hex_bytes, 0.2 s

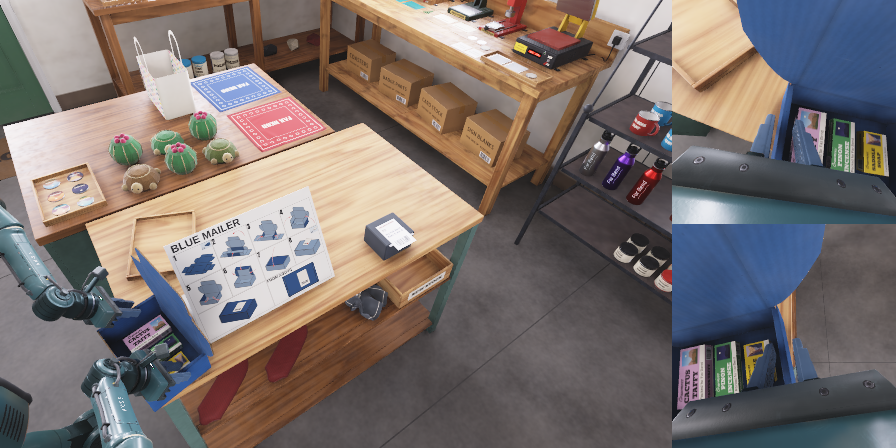R -331 974 436, 42 79 44, 72 0 -70, 25. L -504 975 607, 43 78 45, 72 0 -70, 26. Base. Camera 1054, 3 72 69, 100 -4 0

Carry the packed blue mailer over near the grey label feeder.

72F7FA917800800800C627277FE91A800800800C34800800800
